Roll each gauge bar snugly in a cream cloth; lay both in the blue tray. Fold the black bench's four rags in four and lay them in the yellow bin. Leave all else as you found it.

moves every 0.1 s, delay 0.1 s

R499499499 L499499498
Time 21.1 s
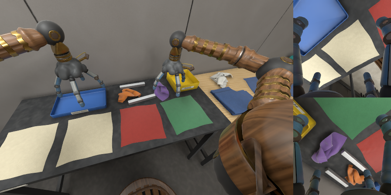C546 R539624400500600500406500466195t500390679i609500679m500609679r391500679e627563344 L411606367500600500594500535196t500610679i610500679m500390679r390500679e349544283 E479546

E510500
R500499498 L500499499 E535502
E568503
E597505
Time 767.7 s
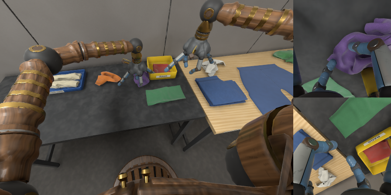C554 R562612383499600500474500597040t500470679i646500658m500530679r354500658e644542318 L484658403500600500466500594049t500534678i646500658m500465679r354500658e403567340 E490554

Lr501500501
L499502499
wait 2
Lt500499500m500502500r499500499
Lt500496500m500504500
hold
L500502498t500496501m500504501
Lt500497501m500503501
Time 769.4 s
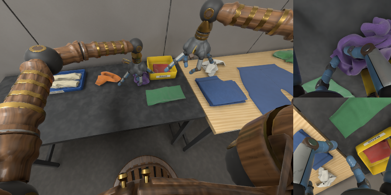C554 R562612383499600500474500597040t500470679i646500658m500530679r354500658e644542318 L485658403500600500466500594017t500518679i646500658m500481679r355500659e403567340 E490554

Lt500495500m500505500
Lt500495500m500505500
Lt500495500m500505500
Lt500496500m500504500
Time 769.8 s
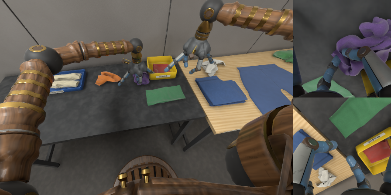C554 R562612383499600500474500597040t500470679i646500658m500530679r354500658e644542318 L485658403500600500466500594003t500511678i646500658m500488678r355500659e403567340 E490554

Lt500496501m500504501
Lt500496500m500504500
L499503498t500499499m500502499
Lt500492496i499500501m500510495r501500500
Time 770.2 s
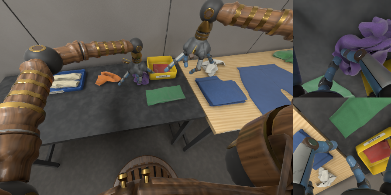C554 R562612383499600500474500597040t500470679i646500658m500530679r354500658e644542318 L485658403500600500466500594000t500509680i646500658m500489680r355500659e403567340 E490554

L499503498t500488493i495500505m500517490r505500504
Lt500485492i490500508m500520488r508500507
Lr508500506
L500502498i492500506r507500505
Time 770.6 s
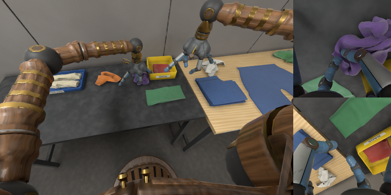C554 R562612383499600500474500597040t500470679i646500658m500530679r354500658e644542318 L485658403500600500466500594000t500509680i639500664m500489679r362500665e403567340 E490554

Li492500506r506500504
Li492500505r508499505
Li492500505r508499505
Li493500504r508500505
